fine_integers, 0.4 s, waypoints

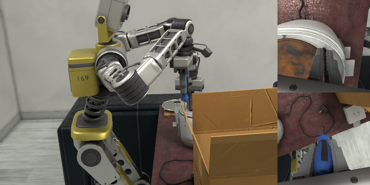R 298 -329 363, 0 0 -100, -33 -94 0, 24. L 361 -70 194, 0 0 -100, -91 42 0, 5. Base. Camera 97 -1621 817, 3 94 -33, 100 -6 -7
29828,-32886,36325,-30968,5210,6,2393,36067,-7025,19450,16876,-26451,35,472,0,0,0

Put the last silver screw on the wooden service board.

29827,-32885,36345,-30968,5210,4,0,35458,-3357,21292,17219,-26238,45,565,3,1,0
